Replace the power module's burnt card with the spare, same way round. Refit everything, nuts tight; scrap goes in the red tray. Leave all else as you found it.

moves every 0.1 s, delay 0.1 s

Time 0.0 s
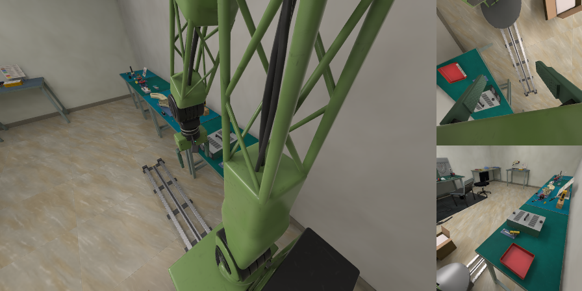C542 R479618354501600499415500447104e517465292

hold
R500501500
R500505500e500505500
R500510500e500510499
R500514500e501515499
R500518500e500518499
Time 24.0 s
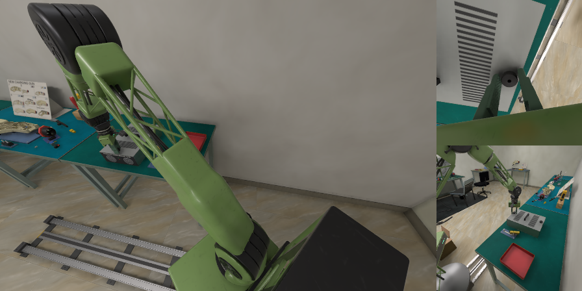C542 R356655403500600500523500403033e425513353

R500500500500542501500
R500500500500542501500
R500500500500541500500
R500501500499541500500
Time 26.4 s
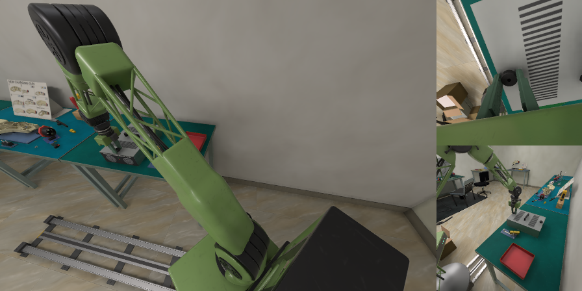C542 R356655403501600500520500598027e425513353

hold
R500500500500500500494
hold
hold
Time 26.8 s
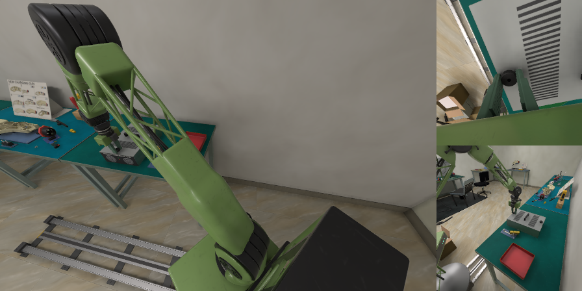C542 R356655403501600500521500598026e425513353

R500500500500483500500
R500500500500466500500
R500500500500459500500
R500500500500458500500
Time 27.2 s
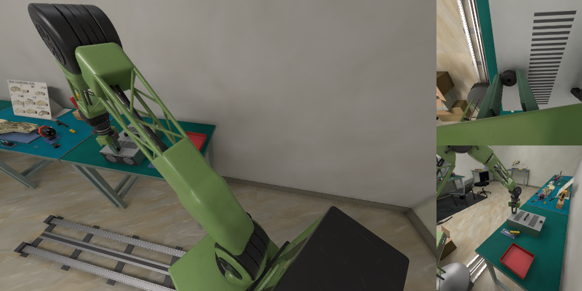C542 R356655403500600500481500598026e425513353

R500500500500458500500
R500500500500459500500
R500500500500459500500
R500500500500458500500
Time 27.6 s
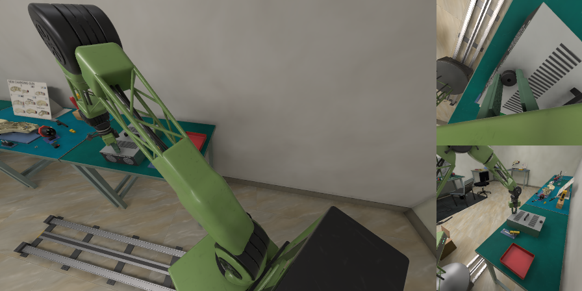C542 R356655403500600500427500569026e425513353

R500500500500458500500
R501500500500459500500
R501500499500459500500
R501500499500458500500
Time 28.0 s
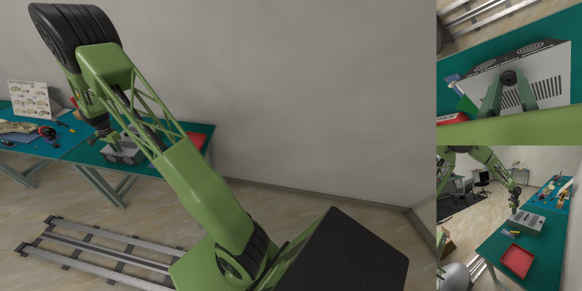C542 R356655403500600500402500521026e425513353

R501500499500458500500
R501500499500459500500
R501500499500459500500
R501500499500458500500
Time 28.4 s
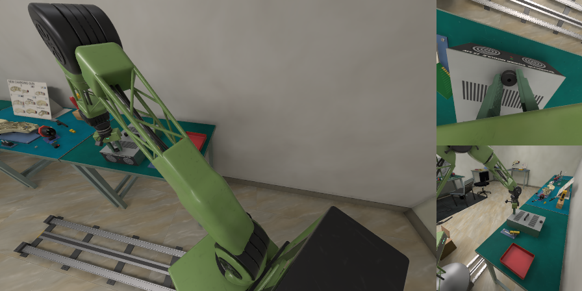C542 R356655403500600500412500453026e425513353

R501500499500458500500
R501500500500459500500
R501500500500459500500
R502500500500459500500
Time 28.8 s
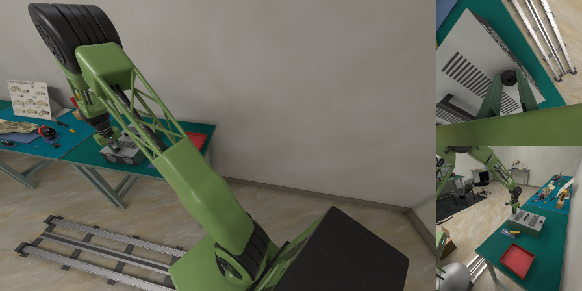C542 R356655403500600500455500411026e425513353

R502500500500458500500
R502500500500458500500
R501500500500459500500
R502500500501459500500
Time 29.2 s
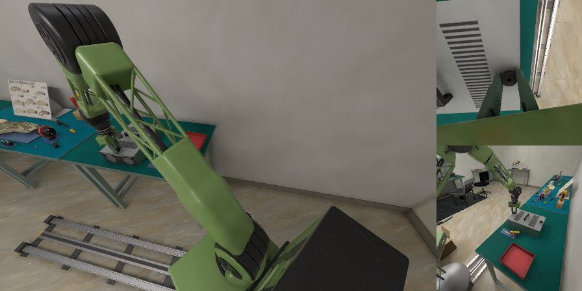C542 R356655403500600500515500401026e425513353

R502500500501458500500
R502500500501458499500
R502500501501459500500
R502500501500459500500
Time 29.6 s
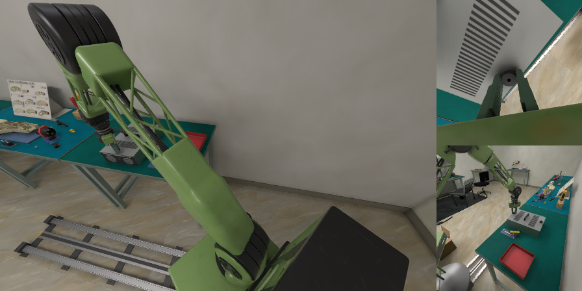C542 R356654403500600500565500424026e425513353

R501500501500459500500
R501500501501458500500
R501500501501458500500
R501500501500459500500
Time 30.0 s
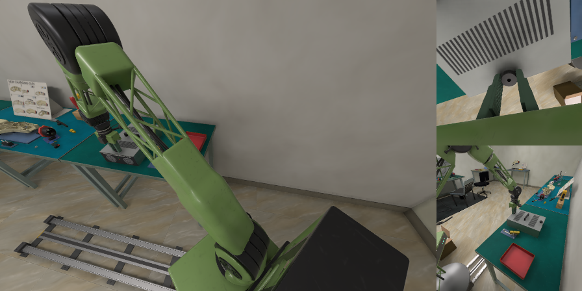C542 R356654403500600500597500476026e425513353

R501500501500459500500
R501500501501458500500
R501500501501460500510
R501500501500474500506
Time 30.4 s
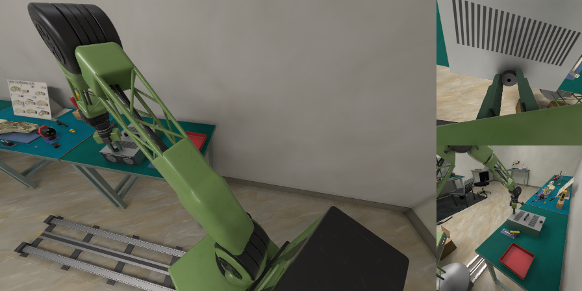C542 R356654403500600500593500536026e425513353

hold
hold
R500500500501502500500
R500500500500515500500
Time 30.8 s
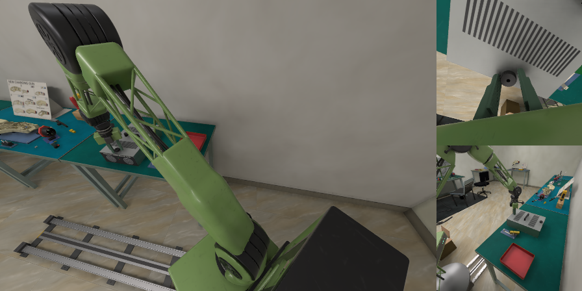C542 R356654403500600500587500550033e425513353

R500500500500532500500
R500500500500540500500
R500500499500541500500
R500500500500542500500
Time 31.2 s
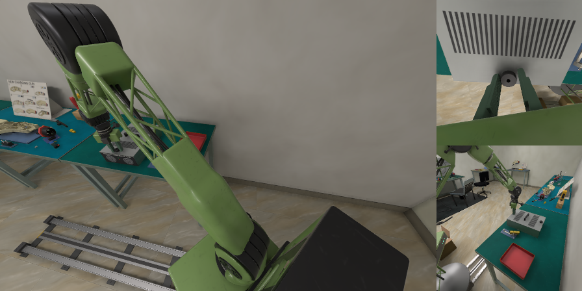C542 R356654403500600500600500499033e425513353

R500500500500542500500
R500500500500541500500
R500500500500541500500
R500500500500542500500
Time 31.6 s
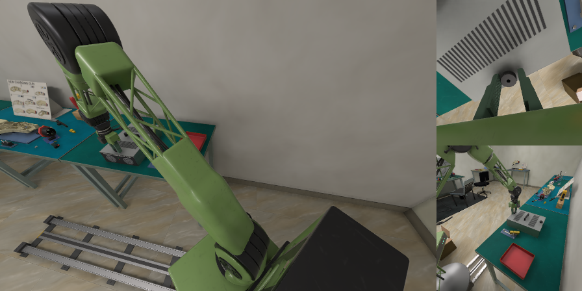C542 R356655403500600500580500441033e425513353

R500500500500542500500
R500500500500541500500
R500500500500541500500
R500500500500541500500
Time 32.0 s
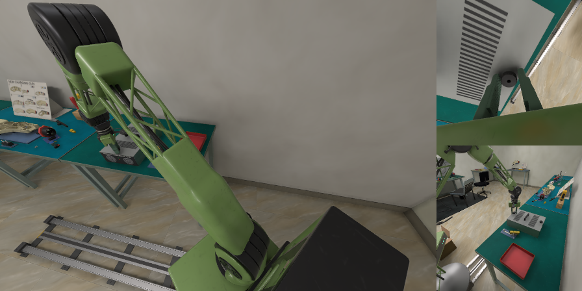C542 R356655403500600500538500407033e425513353

R500500500500541501500
R500500501500542501500
R500499500500542500500
R500500500500541500500
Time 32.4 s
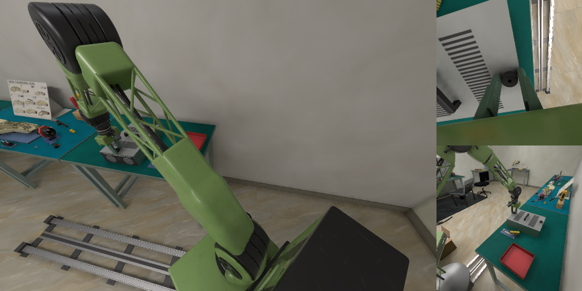C542 R356654403500600500469500405033e425513353

R500500500500541500500
R500500500500542500500
R499500500500542500500
R500500500500541500500
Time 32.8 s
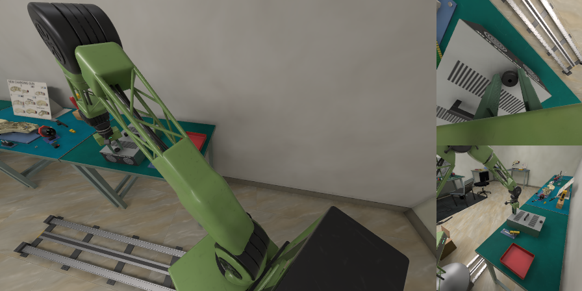C542 R356654403500600500425501434033e425513353

R500500500500541500500
R500500500500541501500
R500500500500541501500
R500500500500542500500
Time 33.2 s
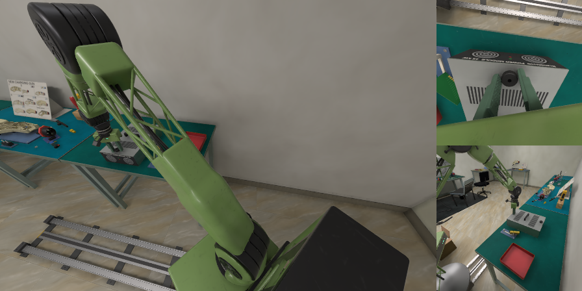C542 R356654403500600500400500498033e425513353

R500500500500542500500
R500500500500541500500
R500500500500541500500
R500500500500542500500
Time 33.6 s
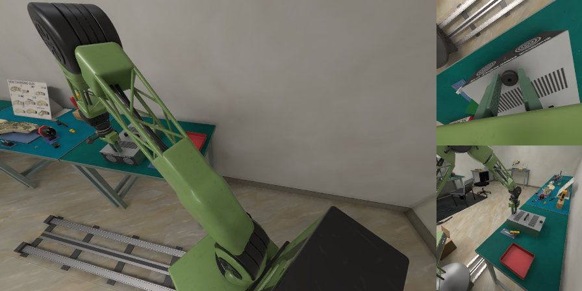C542 R356654403500600500417500556033e425513353

R500500500500542501500
R500500500500541501500
R500500500500541500500
R500500500500541500500
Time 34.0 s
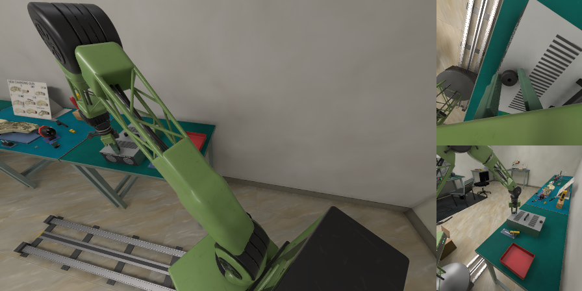C542 R356654403500600500466500594033e425513353

R500500500500541500500
R500500500500541500490
R500500500500528500500
R500500500500511500500
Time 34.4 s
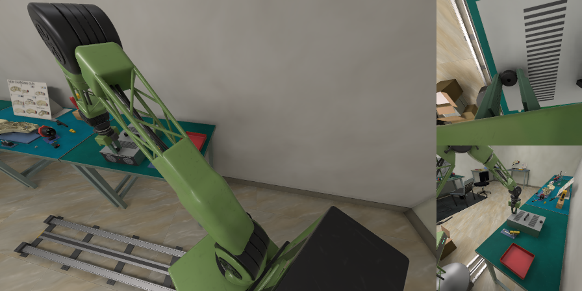C542 R356654403500600500519500598027e425513353

hold
hold
R500500500500500500494
hold
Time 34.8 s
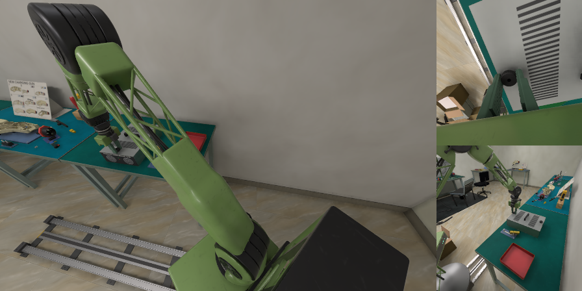C542 R356655403500600500521500598026e425513353

hold
R500500500500482500500
R500499500500465500500
R500499500500459500500
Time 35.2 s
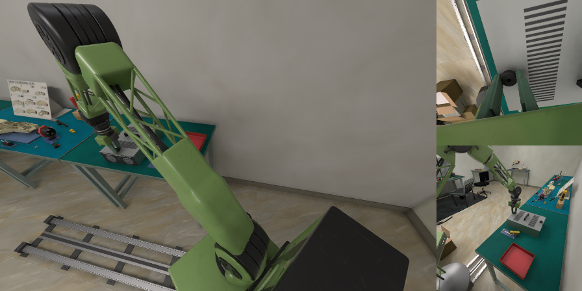C542 R356655403500600500496500600026e425513353

R500500500500459500500
R500500500500459500500
R500500500500459500500
R500500500500458500500
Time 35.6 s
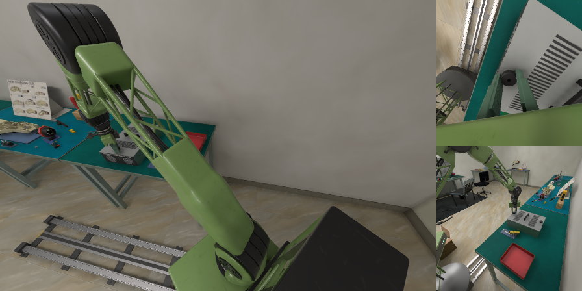C542 R356655403500600500445500584026e425513353

R500500500500458499500
R500500499500459499500
R500499499500459500500
R501499499500458500500
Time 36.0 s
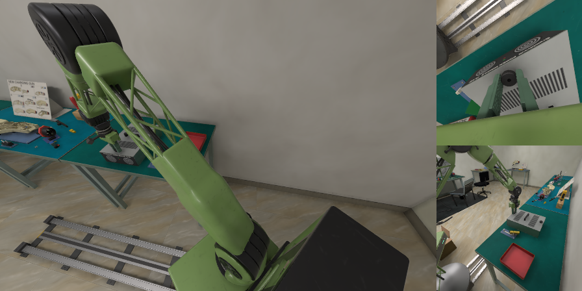C542 R356654403500600500404500529026e425513353

R501500499500458499500
R501500499500459499500
R501500499500459499500
R501500499500458499500
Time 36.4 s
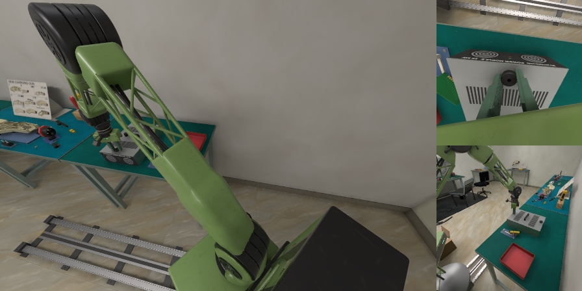C542 R356654403500600500405500468026e425513353

R501500499500458499500
R501500499500459499500
R502499499500459499500
R502499500501458499500
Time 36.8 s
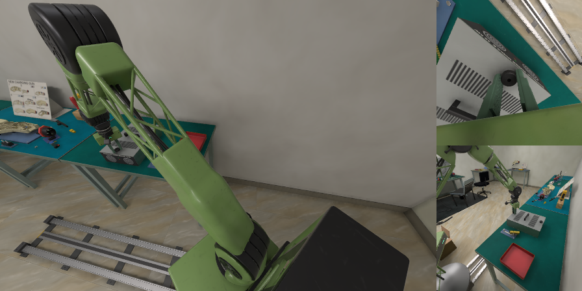C542 R356654403500600500442500419026e426513353

R502500500501458499500
R502500500501459499500
R502500500501459500500
R502500500501458500500
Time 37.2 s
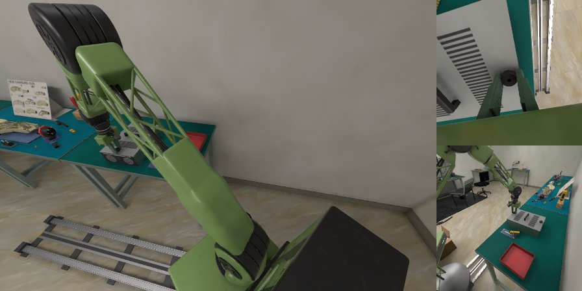C542 R356654403500600500500500400026e426513353

R502500500501458499500
R502500500501459499500
R502500500501459500500
R502500501501458500500
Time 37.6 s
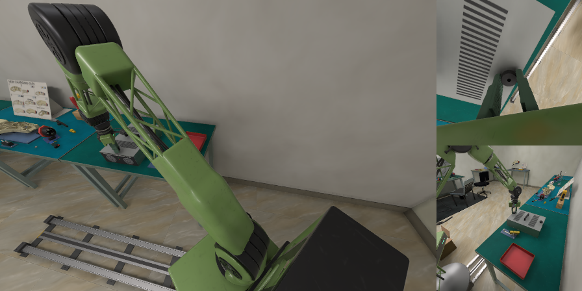C542 R356654403500600500558500419026e425513353

R502500501501458500500
R501500501501459500500
R501500501501459500500
R501500501501458500500
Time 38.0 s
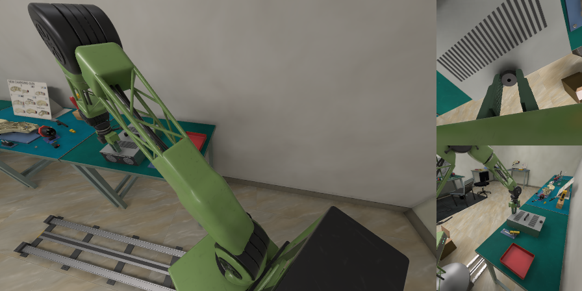C542 R356654403500600500595500468026e425513353

R501500501501458500500
R501500501501459500500
R501500501500459500500
R501499501500460500510
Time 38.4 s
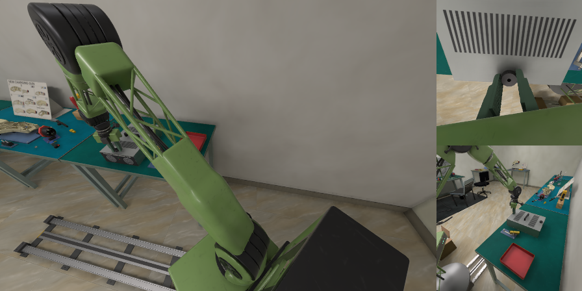C542 R356654403500600500596500529026e425513353

R501500501501474500506
R500500501500490500500
hold
R500500500500502500500
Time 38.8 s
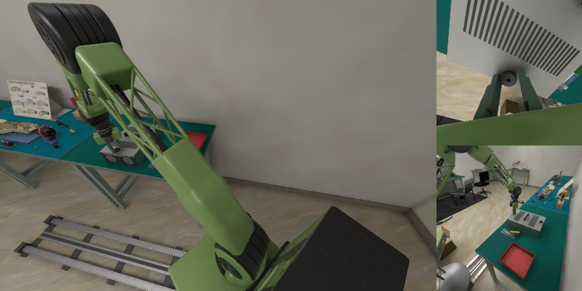C542 R356654403500600500586500550032e425513353

R501500500500516500500
R500500500500532500500
R500500500500540500500
R500500500500541500500
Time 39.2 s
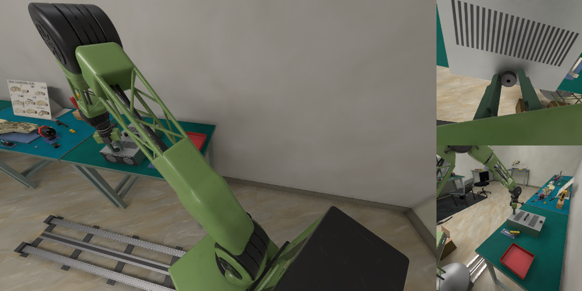C542 R356654403500600500599500514032e425513353

R500500500500541500500
R500500500500542500500
R500499500500542500500
R500500500500541500500
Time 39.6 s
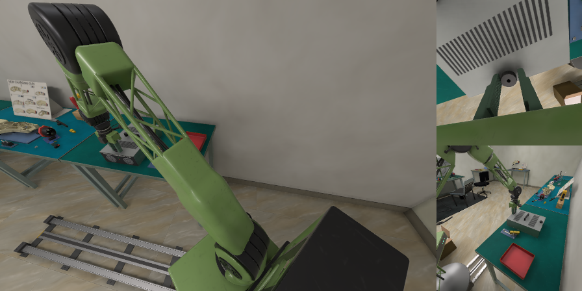C542 R356654403500600500588500453032e425513353

R500500500500541500500
R500500500500542500500
R500500500500542500500
R500500500500541500500
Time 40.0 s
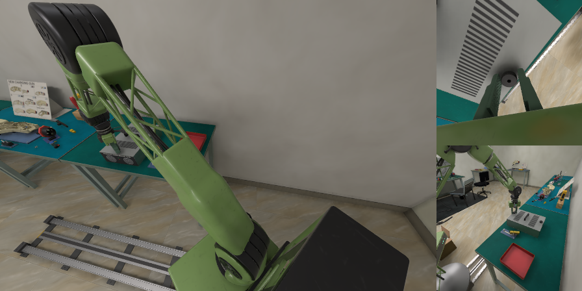C542 R356654403500600500551500414032e425513353

R500500500500541500500
R500500500500541500500
R500500500500542500500
R500500500500542500500
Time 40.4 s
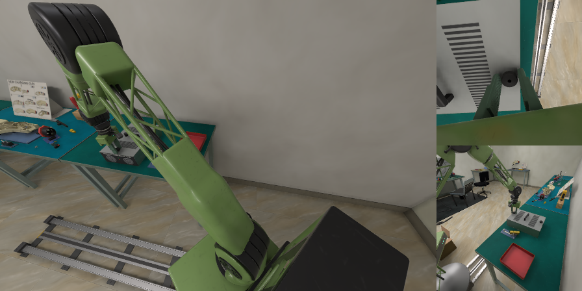C542 R356654403500600500485500401032e426513353

R500500500500541500500
R500500500500541500500
R500500500500541500500
R500500500500542500500
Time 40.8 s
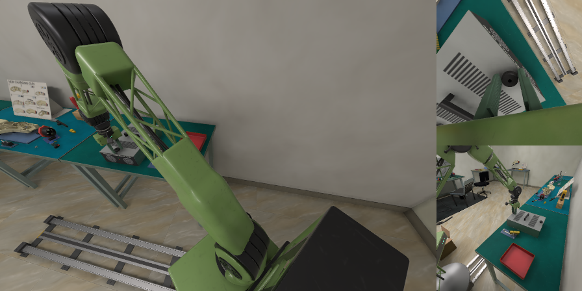C542 R356654403500600500430500428032e426513353

R500500500500542500500
R500500500500541500500
R500500500500541500500
R500500500500541500500
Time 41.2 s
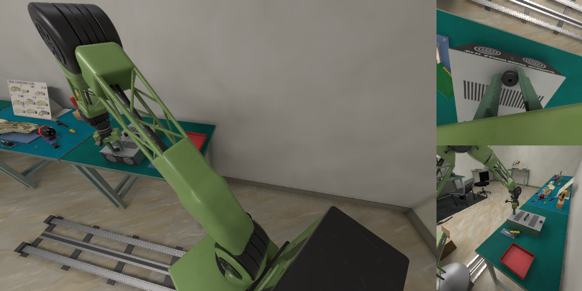C542 R356654403500600500402500482032e425513353

R500500500500542500500
R500500500500542500500
R500500500500541500500
R500500500500541500500
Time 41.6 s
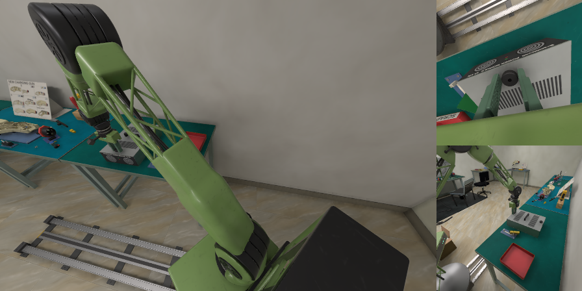C542 R356654403500600500410501543032e425513353

R500500500500541500500
R500500500500542500500
R500500500501542500500
R500500500501541500500
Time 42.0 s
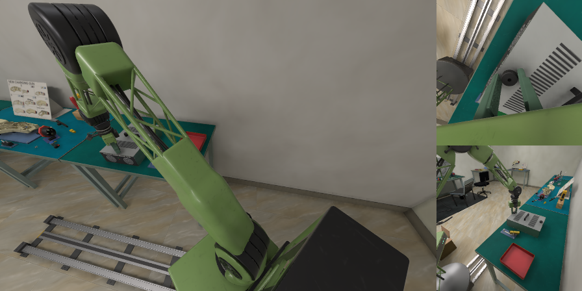C542 R356654403500600500445500584032e425513353

R500500500500541501500
R500500500500541501500
R500500500500540500490
R499500500500528500500
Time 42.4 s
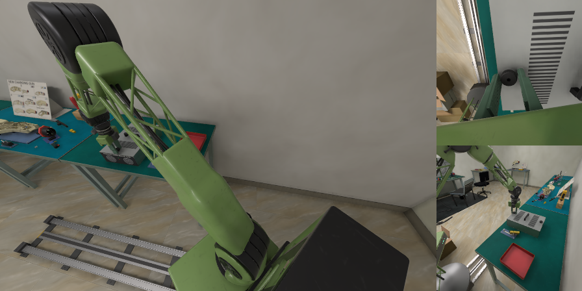C542 R356654403500600500503500600032e426513353

hold
R500500500500502500500
hold
R500500500500500500494
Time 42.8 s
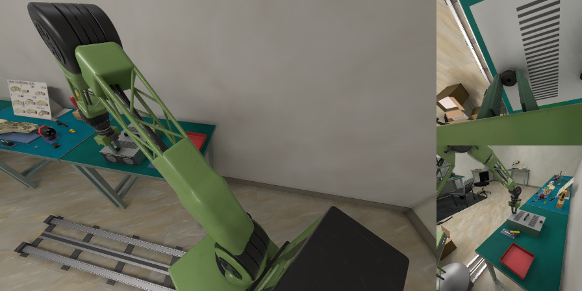C542 R356654403500600500521500598026e425513353

hold
hold
R500499500500483500500
R500499500500465500500
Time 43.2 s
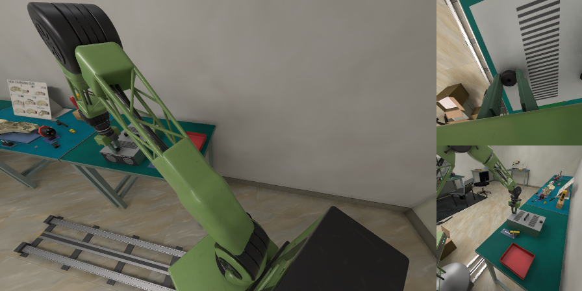C542 R356654403500600500511500599026e425513353

R500499500500459500500
R500499500500459500500
R500499500500458500500
R500499500500458499500
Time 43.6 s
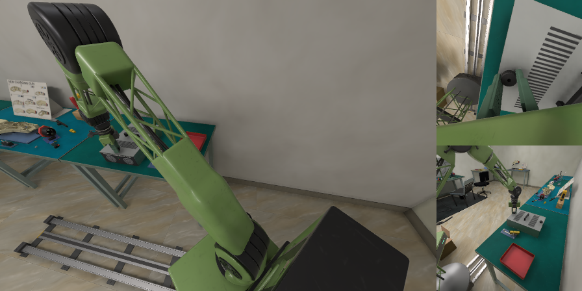C542 R356654403500600500451500587026e426513353

R500499500500459499500
R500499500500459500500
R501499500500458500500
R501499500500458499500
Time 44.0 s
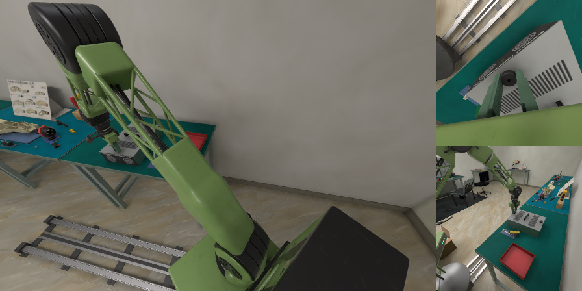C542 R356654403500600500413500550026e426513353

R501499499500459499500
R501499499500459500500
R501499499500458499500
R501499500500458499500
